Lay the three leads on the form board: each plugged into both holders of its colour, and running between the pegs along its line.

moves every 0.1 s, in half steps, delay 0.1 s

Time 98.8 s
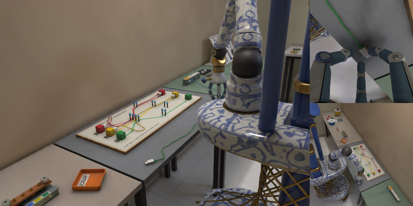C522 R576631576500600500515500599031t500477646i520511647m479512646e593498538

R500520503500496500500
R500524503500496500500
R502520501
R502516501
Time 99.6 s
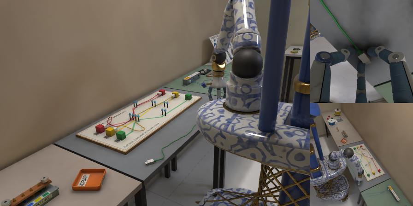C522 R576637577500600500513500599031t500477646i520511646m480512646e592502543

Ri496498500m504498500
Rt500504500
Rt500504500i496498500m504498500
Ri496498500m504498500
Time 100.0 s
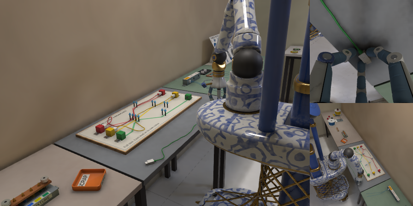C522 R576637577500600500513500599023t500481646i517510646m483510646e592502543

Rt500504500m504498500
Rt500504500i500501500m500501500
Rm499501500
Rt500501499i495497498m505497498
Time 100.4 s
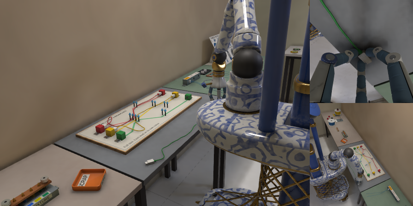C522 R576637577500600500513500599020t500485646i516510646m484510646e592502543

R500504500t500504497i489494495m510493495
Rt500508496i485491493m515491493
Rt500508496m513495494
Ri487493494m512496495
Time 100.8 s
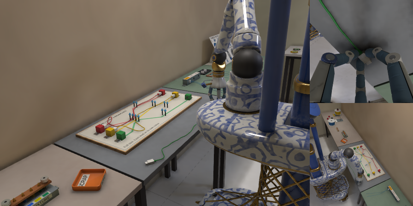C522 R576637577500600500513500599014t500487645i515508646m487504645e592502543

Rm511497495
hold
hold
R501482498
R498460499500500500500
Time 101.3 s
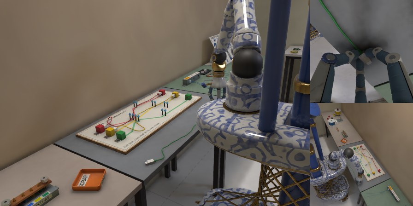C522 R576637577500600500513500599014t500487645i515509646m487504645e592501542

R487438501506500502500
R472430502511502505500
R452442503519502508500
R433462505526502511500
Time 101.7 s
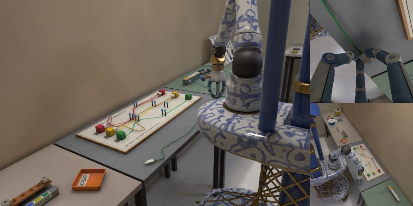C522 R572625577498600506514494599013t500487645i515509646m488504645e590492531

R417474507529504511500
R405478509526504511500
R397488511511504508500
R399498512496506502500e456514521
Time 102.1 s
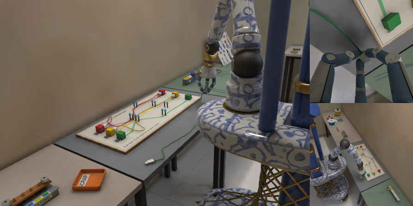C522 R554619579491597524517477596013t500487645i515509646m488504645e577489526

R412508514479506495500e473528545
R425512513470504494500
R439518511470502494500
R454524509476502496500
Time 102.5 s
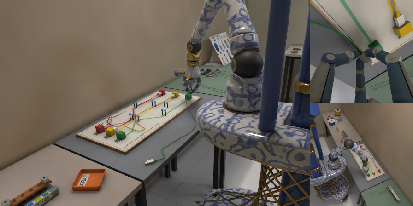C522 R537621581495599509520492598013t500487645i515509646m488504645e572496537

R473530508485500497500
R487536508493500500500
R497536508497500500500
R501532506i486492493
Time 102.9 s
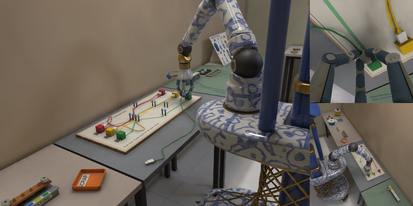C522 R531628582497600500521501598013t500487645i515509646m488504645e570503544

R503520502
hold
hold
hold
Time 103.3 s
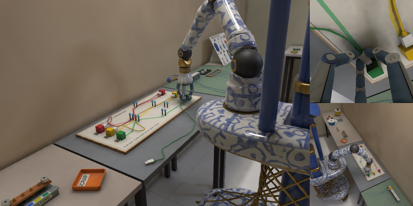C522 R532631583497600499520501598013t500487645i515509646m488504645e569505546

R502500501500502503500
R503502502502502504500
R505502503
R505500506
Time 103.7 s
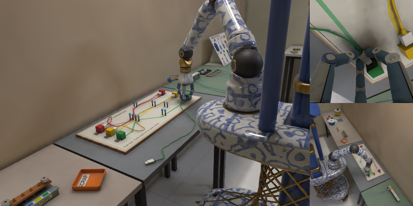C522 R532632583495600500521501598013t500487645i515509646m488504645e570505546

R505500506
R505500506
R505500506
R505500506
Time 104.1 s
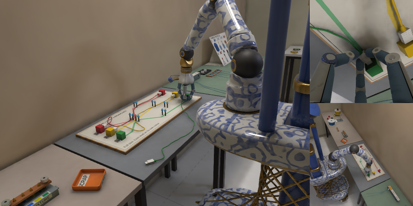C522 R533632584495600500521501598013t500487645i515508646m488504645e571505546

R506500509
R506498509
R504498508m510499496
hold
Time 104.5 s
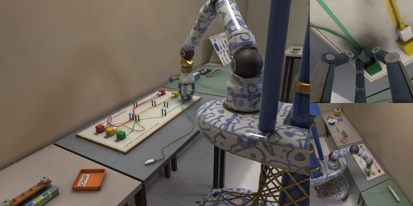C522 R534632585495600500521501598014t500485645i516507646m488503644e571505547

hold
hold
R506500509t500511495i481493490m513498493
R510500514t500512494i480492489m514497492
R512498518
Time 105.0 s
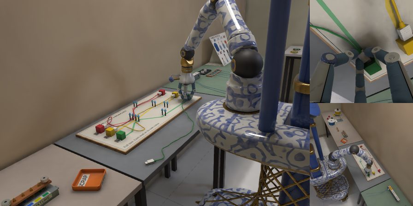C522 R534632586495600500521501598013t500485645i516506646m489502644e572506547

R513498519m513499494
R512498521
R514498522i479494489m511503496
Ri481494489m513500493
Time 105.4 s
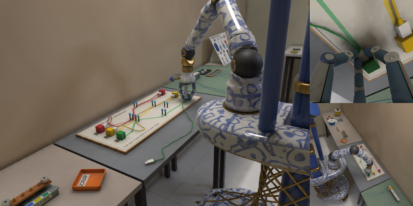C522 R535632587495600499521502598014t500482646i516504646m490497643e573506548

hold
R508500510
R502500501
R498500496
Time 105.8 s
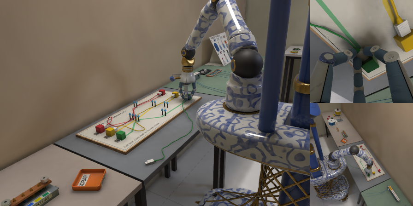C522 R535632587495600500521501598014t500483646i516503645m490496641e572506548

R496500492
R495500494t500513494i481492489m513500494
R495500494t500511495m513498493
R496500495t500505498i487492493m509501497
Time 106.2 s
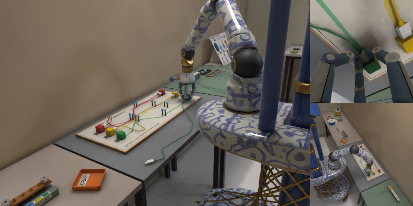C522 R534632586495600500522501598011t500487645i515508646m490499642e571505547

Rm509501496
Rt500505498i484488491m511500495
Rt500507497i483487489m513498493
Rt500505497i486489491m511498494
R498500499t500501499i495496497m504499498
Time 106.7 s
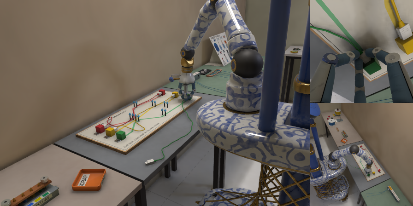C522 R534632586495600501522500598011t500488645i515509646m490499642e571505547

R500500500t500499500i501500500m499500500
Rt500498500i501501500m499501500
Rt500498500i501501500m498502500
Rt500497500i502501500m498502500
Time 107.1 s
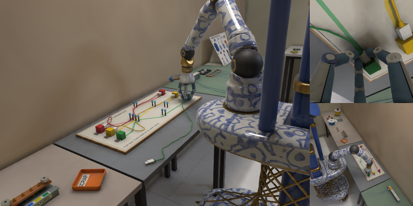C522 R534632586495600500521501598015t500486645i517510647m488500642e571505547

Rt500496500i503501499m497503500
Ri502501500
R500496500t500497501i501500500m497504502
R500478497500494500500t500497501m496506503
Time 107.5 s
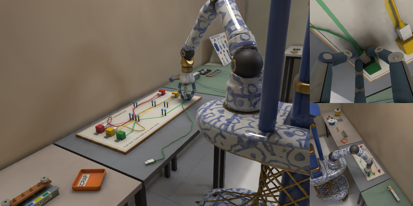C522 R534632586495600500521501598022t500481645i519511646m485503643e571505547

R497460493500488500500t500496501i501500500m496506503e519480484
R489450485502480501500m496507503
R478450472506472502500t500498501
R458462451513462506500m498503501
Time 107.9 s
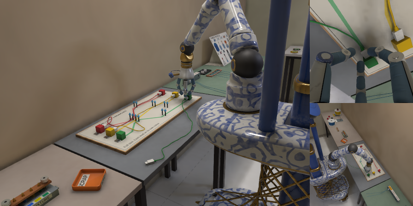C522 R532622583494600502508499600029t500478646i520511646m481510647e574500541

R441476431518454510500t500499500
R429484416519448511500
R422484409522444511500
R420482405524442512500
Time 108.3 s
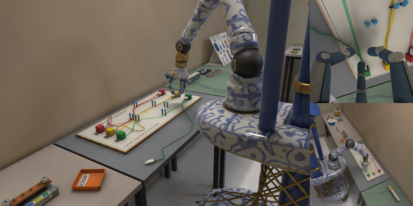C522 R518618567484598513473483595031t500477646i520511646m480512647e569492530

R420484405522442513500
R424486403521442512500
R428488401520442509500
R433490394517440507500
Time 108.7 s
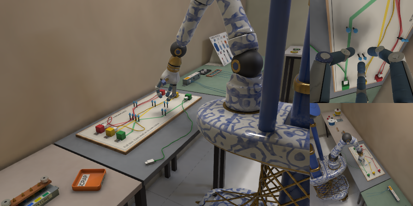C522 R502615547470594519439466572031t500477646i520511646m480512647e559487515

R438492390515438503500
R449496388513438499500
R457500384512440496500
R466504381510440492500
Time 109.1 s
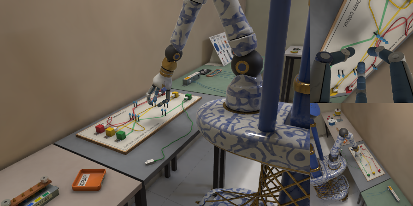C522 R491614523463592513415460535031t500477646i520511646m480512647e553485501

R474506377509440487500
R483510378507442483500e490506508
R491512377505444482500e482512519
R497516378505446479500
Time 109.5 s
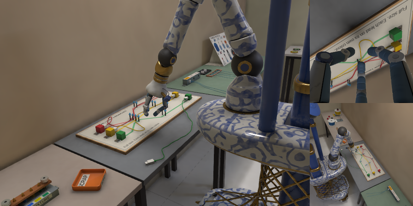C522 R488615497469595505405469494031t500477646i520511646m480512647e550486499

R501516376504446476500
R502518375503448475500
R504516376503448475500
R503518377503448475500
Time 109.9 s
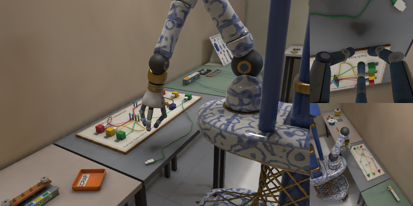C522 R489619472485599500410486458031t500477646i520511646m480512647e539491500

R503520385503450475500
R501536405504452481500
R497548427504456488500
R495550455502466494500
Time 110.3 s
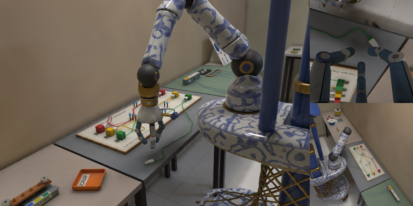C522 R490626451499600501429500429031t500477646i520511646m480512647e523503496

R496542478498476499500
R497524493497488500500
R501508498499496502500
hold
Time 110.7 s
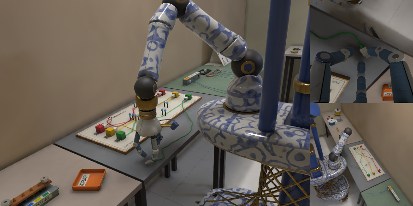C522 R489632448500600500438500422031t500477646i520511646m480512647e518508494

hold
R500506500500506500500
R501514498500510500500
R500520497500508500500
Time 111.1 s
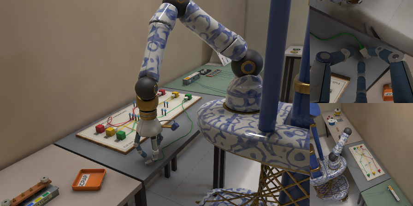C522 R490633448500600500435500424031t500477646i520511646m480512647e518508493

R500520500500506500500
R500518500
R500516500
R500512500
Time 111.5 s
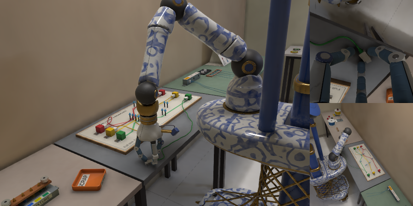C522 R490637448500600500433500426031t500477646i520511646m480512647e516510492

hold
Rt500504500i496499500m504498500
hold
Rt500504500m504498500
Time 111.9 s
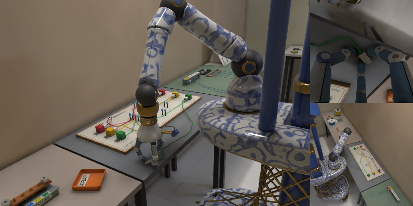C522 R489637448500600500433500426026t500479646i518510646m482510646e516510491

Rt500504500i497498500m504498500
Rt500504500m504498500
Rt500504500i499500500m504498500
Rt500504500i501501500m500501500
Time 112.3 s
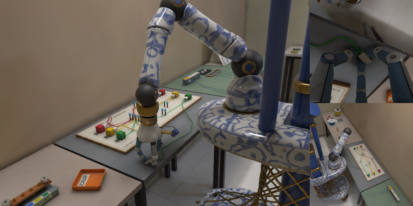C522 R489637448500600500433500426020t500484646i517509646m484509647e516510491

Rt500504500m499501500
Rt500501500i498499500m502499499
Rt500503498i492495497m508495497
Rt500507496i487492494m513492494
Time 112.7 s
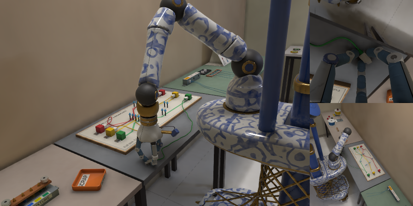C522 R490637448500600500433500426018t500486646i516510646m485508646e516510491

Rt500509495i486492493m513493493
Ri488492494m511496495
Rm508501497
Rm508502498
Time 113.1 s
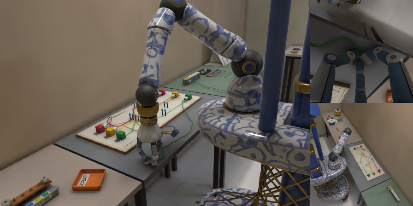C522 R490637448500600500433500426012t500488645i516509646m489503644e516510492

Ri488491494
Rt500506497m508502497
R499490502t500507497i487492494m510497495e503498510
R499468502
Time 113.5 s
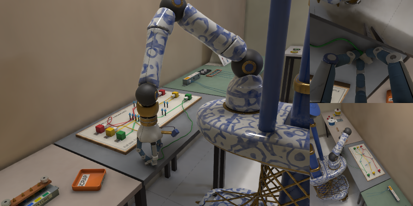C522 R490637448500600500433500426012t500489645i516509646m489504644e516510492

R494444501502496504500
R487428501505490511500
R476424503506486519500
R468426504509482526500
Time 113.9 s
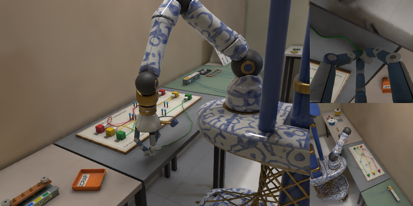C522 R487623448492600502438497422012t500489645i516510646m490503644e524502493

R463430504512478528500
R461432504513478531500
R459432506513478531500
R461432507513478531500
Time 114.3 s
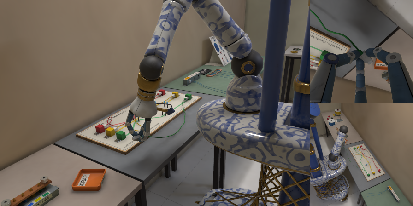C522 R478609449470595507452492413012t500489645i516510646m490503644e535492489

R462432505513476531500
R462432505511476532500
R462434505513478531500
R464440506511480530500
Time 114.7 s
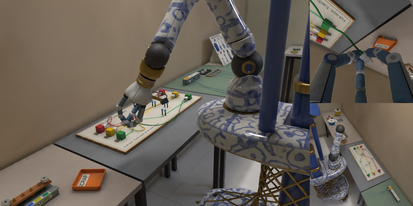C522 R469595451449586508470491405012t500489645i516510646m490503644e546486486

R460448508509484526500
R454460517508492520500
R441476525506502512500
R425494533504510505500e449522518
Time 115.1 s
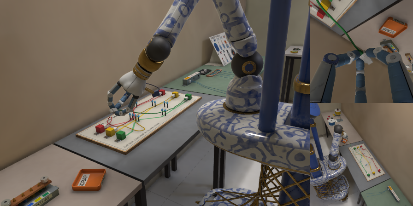C522 R459586454437577509477492403012t500489645i516510646m490503644e549485486

R424506535502514501500
R442512527503512500500
R467508516503508500500
R488504506
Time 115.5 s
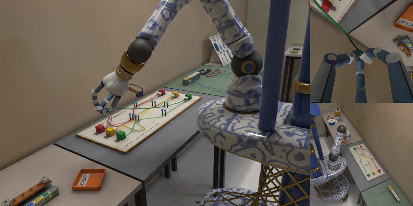C522 R447588459438577516469494405012t500489645i516510646m490503644e538490489

hold
hold
R500500500
hold
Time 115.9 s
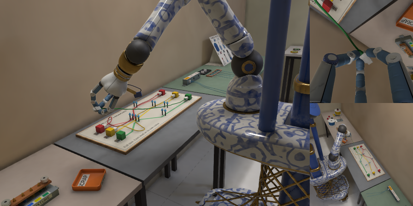C522 R446588460438577516469494405012t500489645i516510646m490503644e538491489

hold
hold
hold
hold
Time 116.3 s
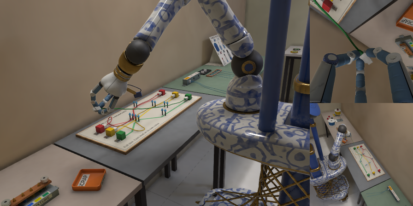C522 R446588460438577516469494405012t500489645i516510646m490503644e538491489

hold
R495518494504500501500
R489540488508502499500
R482566480515504496500
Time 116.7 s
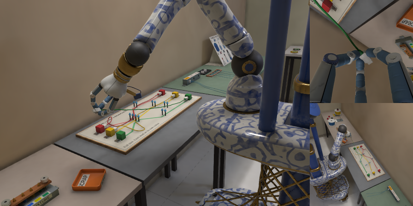C522 R445592459438577518468497405012t500489645i516510646m490503644e534493487

R479578478518504495500
R482580480518502495500
R489574485513502495500
R494568488513500495500
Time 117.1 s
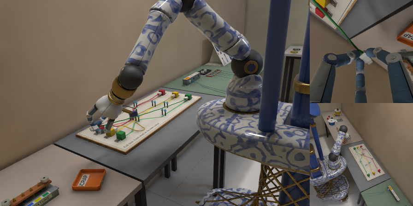C522 R442608455442576529466510406012t500488645i516509646m490503644e520505481

R494566491511500495500
R495552497508500496500
R494532505504502498500
R485506519499506502500
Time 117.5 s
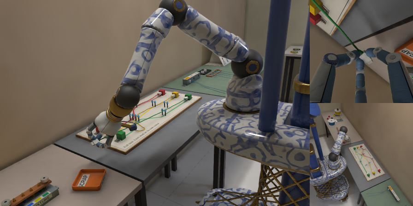C522 R441619455445576534466517407012t500488645i516509646m490503644e514513476

R471484531492510504500
R455464547488516506500
R443452560486520510500
R439446570486524510500e503494544
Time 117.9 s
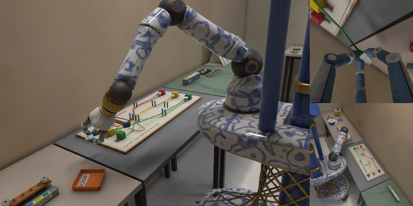C522 R432613463445576534456508411012t500488645i516509646m490503644e514512482

R439446577486526510500e501500544
R440452582489526509500e495508538
R439460587493528507500
R444466590494528505500
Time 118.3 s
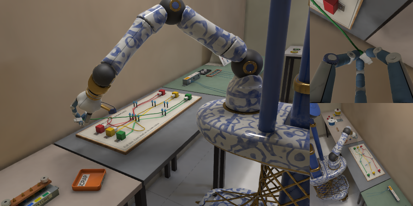C522 R419603480448576538439498421012t500488645i516509646m490503644e513513490

R447470593494528505500
R457474585495526507500
R464484572498522506500
R469508547503516500500
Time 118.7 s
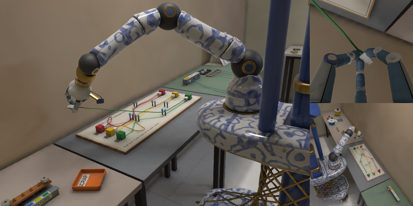C522 R410598498453576545426494434012t500488645i516509646m490503644e510519494

R473532528506512495500
R476554510509506491500
R480564501510502490500
R485568494507502490500
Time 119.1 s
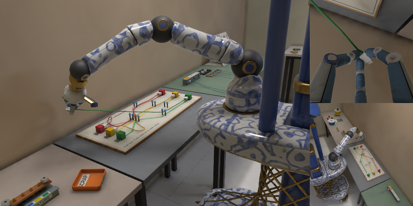C522 R405608502461577551422502438012t500488645i516509646m490503644e503532491

R487568494507502490500
R489560495507500493500
R492550494506498495500
R495528497
